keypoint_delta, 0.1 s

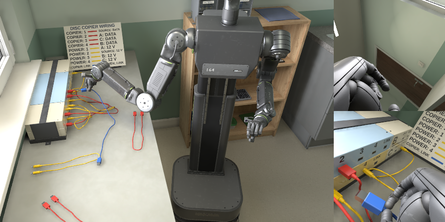R -420 892 1322, -31 94 -15, -41 1 91, 0, tips 14 30 91, 16 44 92, 5 38 53, -9 35 47, -18 34 43. L 346 851 893, -33 50 -80, 43 84 34, 13, tips 14 -22 91, 14 -57 91, 5 -37 62, -9 -34 56, -18 -33 50. Base. Camera 1783, 0 62 79, 100 -1 0

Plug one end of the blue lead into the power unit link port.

R481513553495500508498500510t503518488i504483487m500500500r500500500l500500500 L500500500502504502498496499t500501500i500500500m500500499r500500500l500500500 B500500500
